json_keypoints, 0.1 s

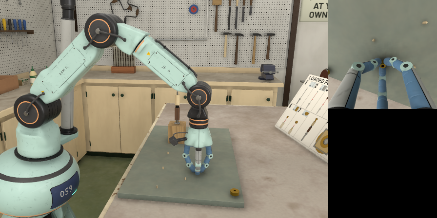R 531 97 954, 0 0 -100, -30 95 0, 9, tips 0 -11 147, 11 6 147, -12 7 147. Base. Camera 753 -739 1397, -36 89 -27, 93 38 0
{"arm": {"points": [531.1, 97.1, 1074.2, 535.3, 83.5, 954.2, 526.4, 111.4, 954.3], "thumb": [0.0, -11.1, 147.0], "index": [10.9, 6.1, 146.7], "middle": [-12.3, 7.4, 146.6]}, "base": [0.0, 0.0, 0.000]}

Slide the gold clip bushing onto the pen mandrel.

{"arm": {"points": [531.1, 97.0, 1073.5, 533.9, 87.8, 953.4, 527.8, 106.9, 953.5], "thumb": [0.0, -6.3, 144.4], "index": [4.1, 2.5, 142.3], "middle": [-5.5, 3.5, 142.2]}, "base": [0.0, -0.2, 0.000]}
